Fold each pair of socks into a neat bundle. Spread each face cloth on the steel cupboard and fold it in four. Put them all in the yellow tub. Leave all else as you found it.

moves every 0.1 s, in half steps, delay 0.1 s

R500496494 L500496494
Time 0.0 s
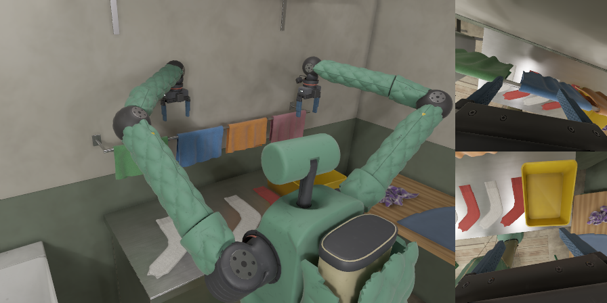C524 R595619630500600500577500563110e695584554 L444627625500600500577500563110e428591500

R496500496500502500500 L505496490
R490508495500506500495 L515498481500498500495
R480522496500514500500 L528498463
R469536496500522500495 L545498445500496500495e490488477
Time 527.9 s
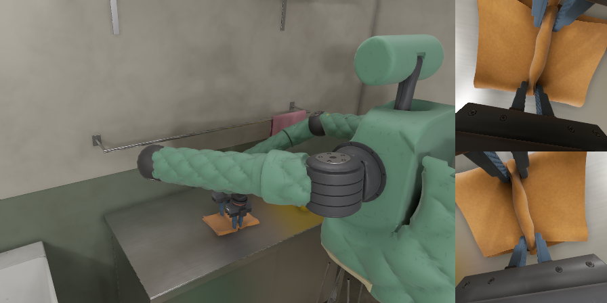C524 R503738597504600494413500450019e615625618 L517738573496600506587500550018e453616483

R501506499501500499491 L503506497500500500491
R503506497501500499493 L504506496499500499494
R501504499500500500493 L504506496499500499494
L502508496499500501495
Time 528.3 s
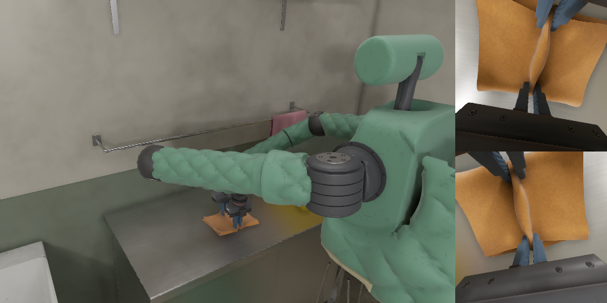C524 R503738597505600494413501450009e615625618 L517738573496600506587500550010e453616483

R503506497 L503506494499500501495
L504506496500500500495
hold
R501504499
hold
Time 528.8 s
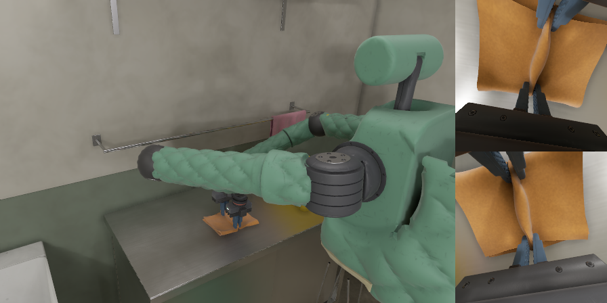C524 R503738597504600494413501450009e615625618 L517738573496600506586501550010e453616483

hold
R501506499
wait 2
R503500497 L502500496
R503494497 L502494496
R502482496501502501500 L501484499
R502468493 L500472497500502500500
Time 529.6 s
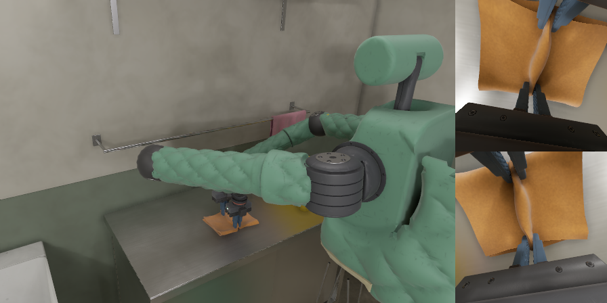C524 R503737597504600494413501450009e616624619 L517737573496600506586500550010e452615483

R499458493 L497460497
R495454491 L495454494e500486503
R490452490 L492454491
R488454490e464496487 L488456490
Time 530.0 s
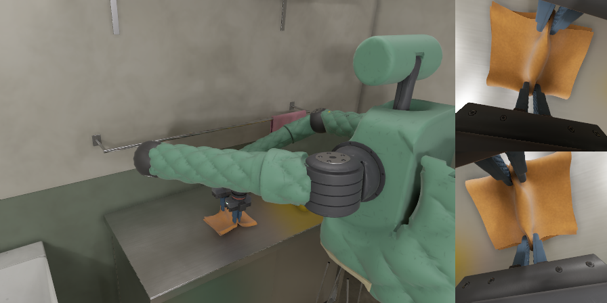C524 R502728596503600494413500450009e617619620 L516728573496600506587500550010e450608480

R485456489 L486456488499502499500
R481456488 L485456489
R482456487 L483458488
R482458487 L482460487e496490493
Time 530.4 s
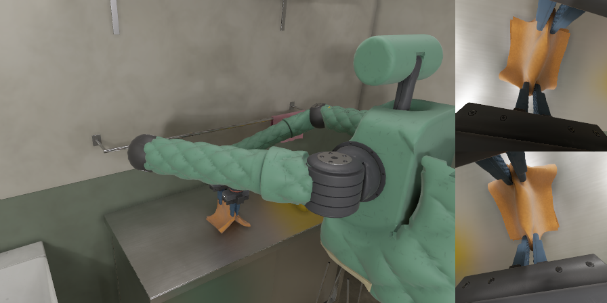C524 R499720595503600494413500451009e615615620 L513720571497600506587500550010e448604477

R483462488 L482462487
R483468488 L485468489
R489480491 L493480490
R493488495 L495488494
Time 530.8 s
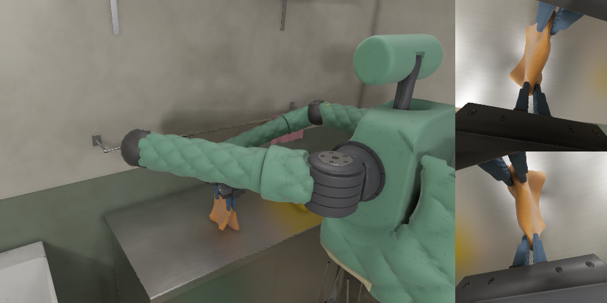C524 R495712592504600494413500450009e612611620 L508711569497600506587500550010e445598471

R499496499
R501498499 L501500499
hold
hold
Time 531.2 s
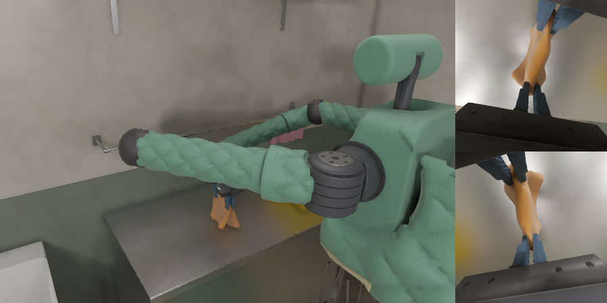C524 R494710592504600494413500450009e612611619 L507710568497600505587500550010e445597470

hold
hold
L504500499
hold
